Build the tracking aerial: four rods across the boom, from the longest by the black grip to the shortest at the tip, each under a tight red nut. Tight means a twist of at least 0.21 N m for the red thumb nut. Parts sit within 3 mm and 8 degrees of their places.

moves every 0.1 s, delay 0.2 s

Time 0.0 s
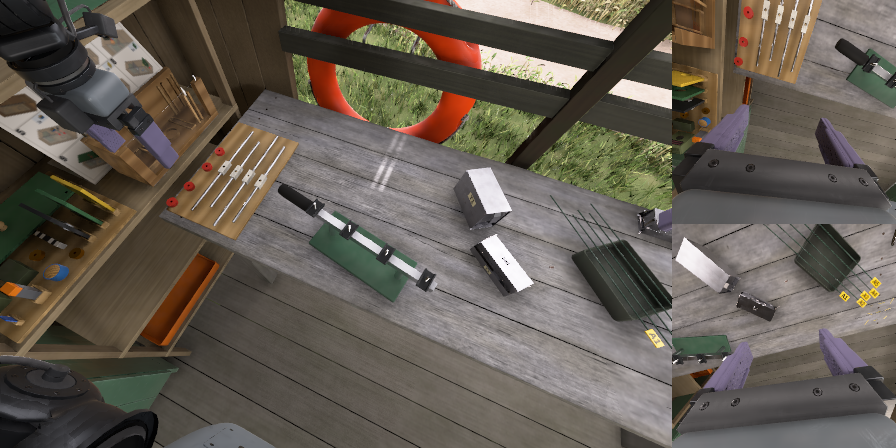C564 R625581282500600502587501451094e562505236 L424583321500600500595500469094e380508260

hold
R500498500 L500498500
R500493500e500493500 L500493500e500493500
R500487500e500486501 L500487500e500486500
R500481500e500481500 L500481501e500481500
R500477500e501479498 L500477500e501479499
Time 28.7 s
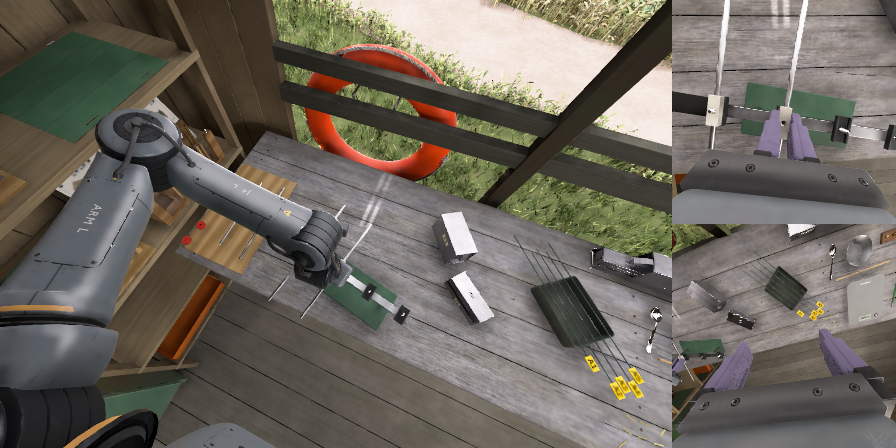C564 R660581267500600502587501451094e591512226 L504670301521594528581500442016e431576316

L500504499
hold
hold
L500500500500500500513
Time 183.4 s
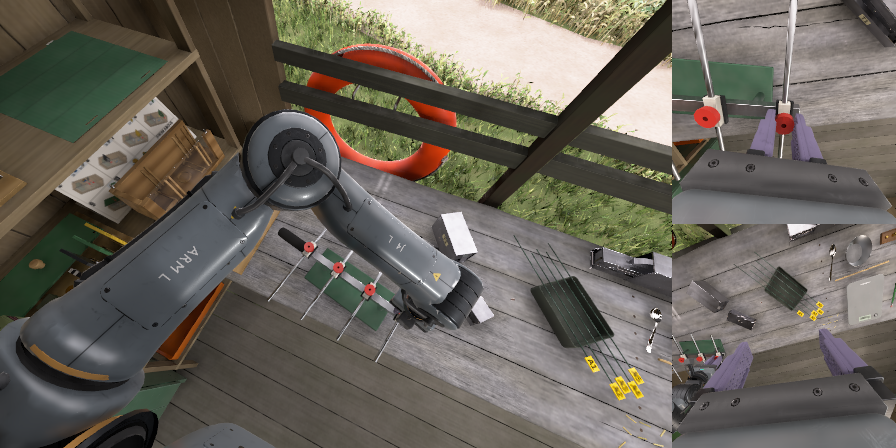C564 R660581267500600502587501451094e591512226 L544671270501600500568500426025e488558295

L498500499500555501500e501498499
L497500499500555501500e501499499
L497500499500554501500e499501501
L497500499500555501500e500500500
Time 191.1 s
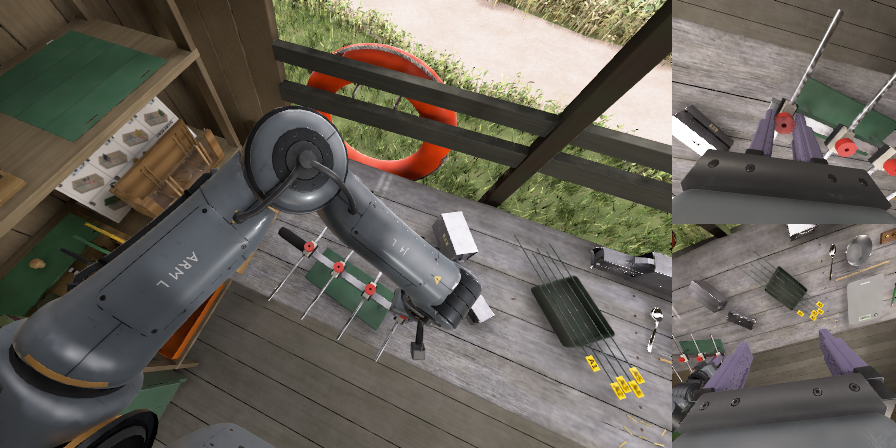C564 R660581267500600502587501451094e592512226 L544672270500600499414501550027e491553291

L499499501501495500500
L499499501500470500500e493515512
L500500500500452500500
L500501500500446500500
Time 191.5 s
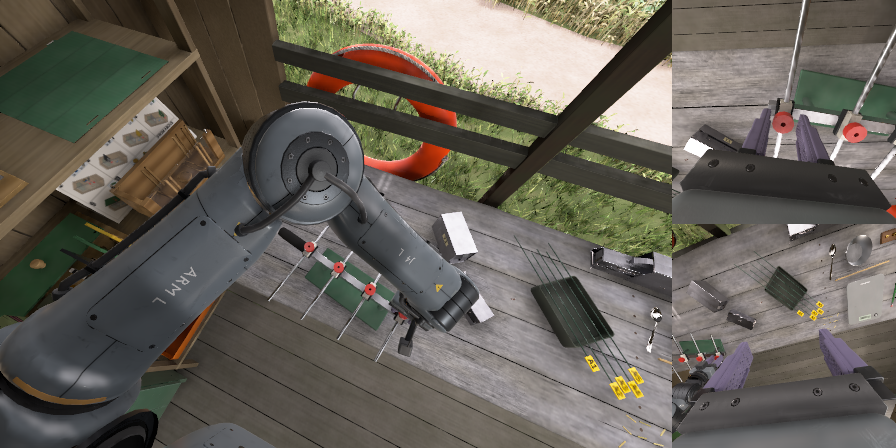C564 R660581267500600502587501451094e592512226 L544672271500600500411500546036e492551290

L500500499500446500500
L500500500500445500500
L501500500500445500500
L500500499500446500500
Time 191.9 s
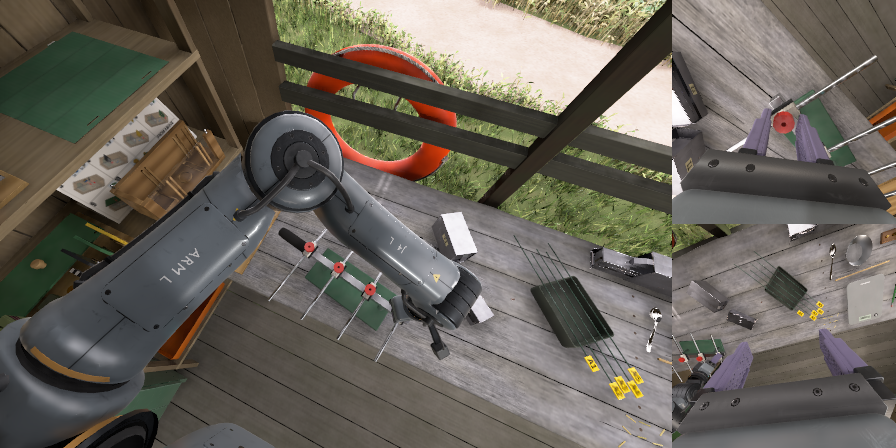C564 R660581267500600502587501451094e592512226 L544672271500600500406500465036e488560295

L500500499500446500500
L500501500500445500500
L500500500500445500500e496513504
L500500500500446500500
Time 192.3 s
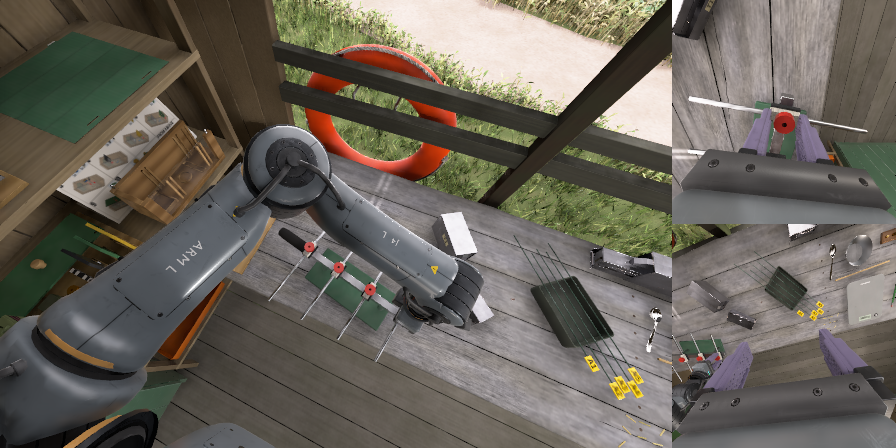C564 R660581267500600502587501451094e592512226 L544672271500600500463500407036e485568298

L500500500500446500500
L500500500500445500500
L500500500501445500500e499509500
L500500500501446500500e501500499
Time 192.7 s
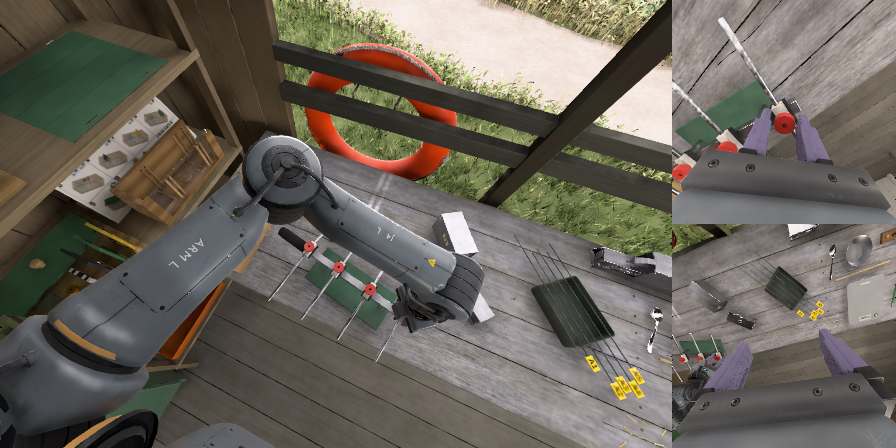C564 R660580267500600502587501451094e592512226 L544671271500600500535500406036e484572299

L501500500500446500500e502499499
L500501500500445500500e502497499
L500500499500445500500
L500499500500446500500e500500500
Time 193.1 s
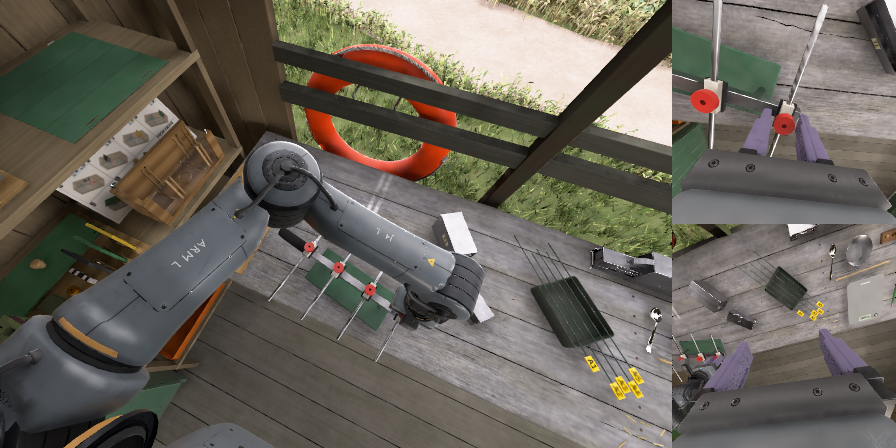C564 R660581267500600502587501451094e592512226 L544672271500600500596500473036e483574299

L500500500500446500500e500501500
L500500500500445500500e500499500
L500501500500445500500e500499500
L500500500500445500500e500497500
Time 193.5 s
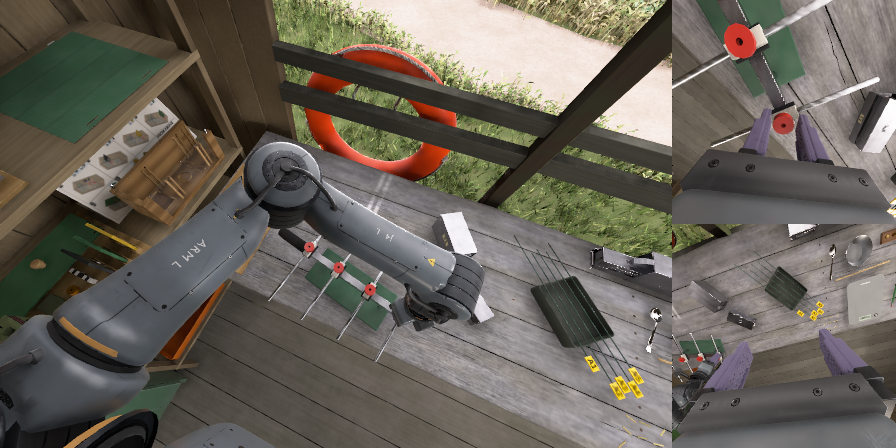C564 R660581267500600502587501451094e592512226 L544672270500600500585500553036e483575299

L500500500500445500500e500500500
L500499500500446500500e500500500
L500500500500445500480e500499500
L500500500500445500500e500499500
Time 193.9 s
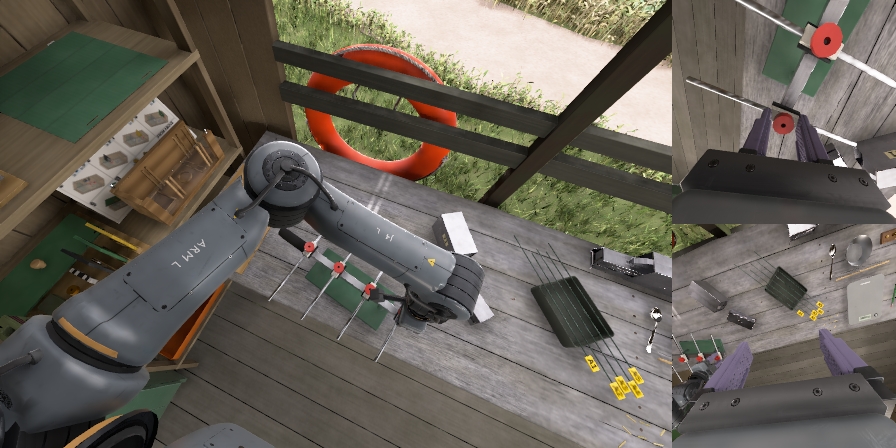C564 R660581267500600502587501451094e592512226 L544672271500600500528500596036e483575299

L500500500500454500500
L500500500500476500500
L500501500500493500500
L500500501
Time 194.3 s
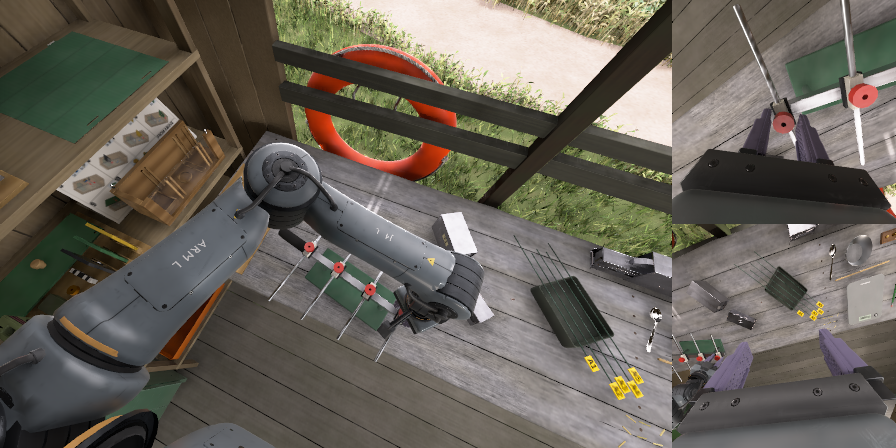C564 R660581267500600502587501451094e592512226 L544672270500600500456500590027e483576300

hold
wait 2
L500500501500523500500
L500500501500547500500e505485498
L500500501501555500500
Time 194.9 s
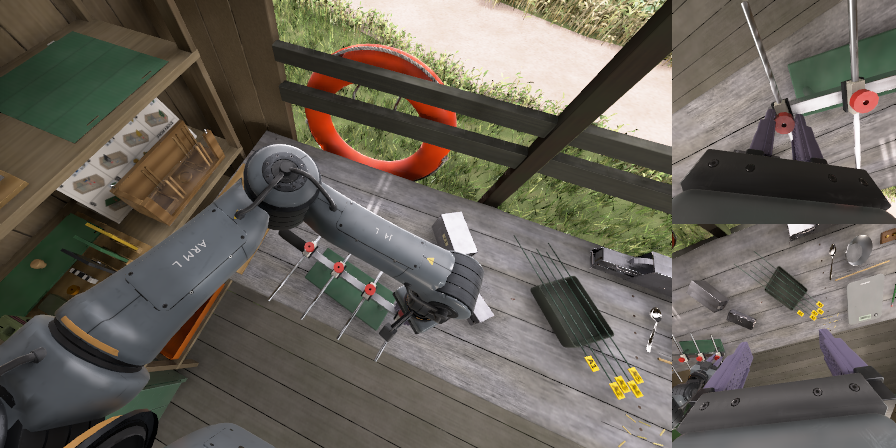C564 R660581267500600502587501451094e592512226 L544672270500600500460500591026e483575300

L500500501501555500500
L500500501500555500500e506481497
L500500501500555500500
L500500501501556500500
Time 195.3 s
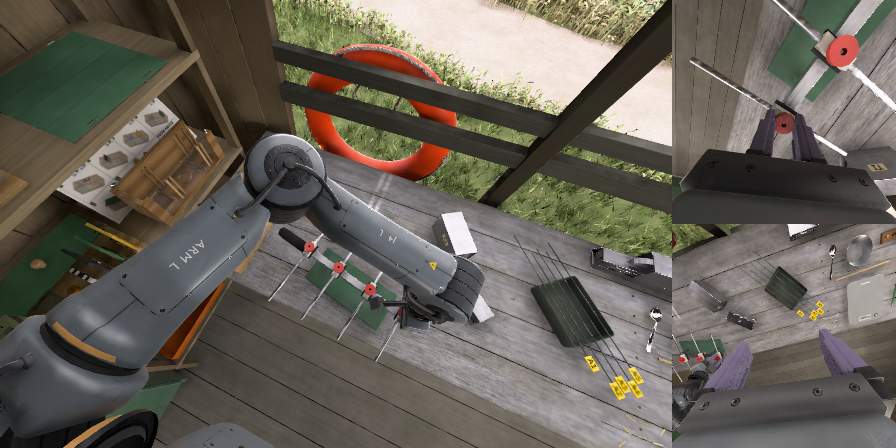C564 R660581267500600502587501451094e592512226 L544672270500600500529500596026e485570299

L500500501501555500500e507480493
L500500501500555500500
L500500501500555500500e503490496
L500500501501555500500e500498500
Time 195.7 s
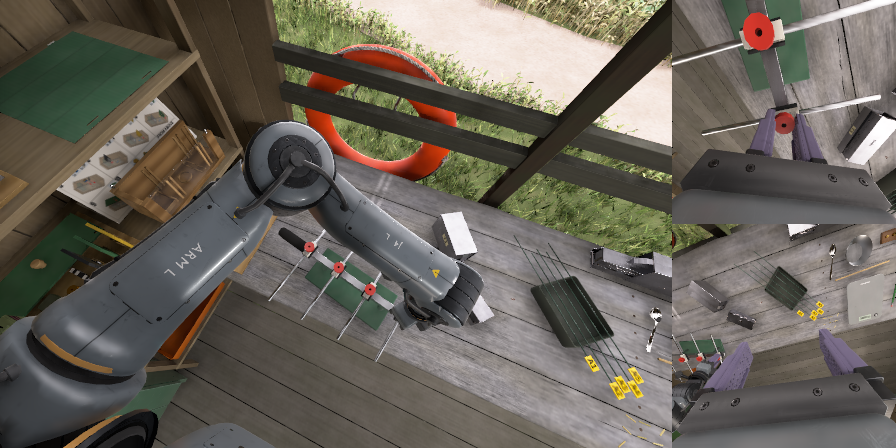C564 R660581267500600502587501451094e592512226 L544672270500600500595500532026e489560295

L500500501501555500500e500499500
L500500501500555500500e500499500
L500500501500555500500e499500501
L500500501500555500500e500499500
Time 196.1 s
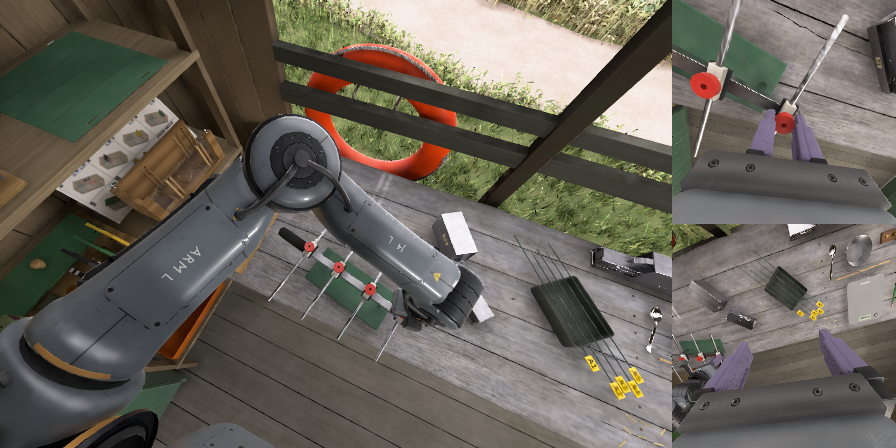C564 R660581267500600502587501451094e592512226 L544672270500600500592500461026e489559295

L500499501500555500500e500500500
L500499501500555500500e499501501
L500499501500555500500e500500500
L500499501500555500500e500500500
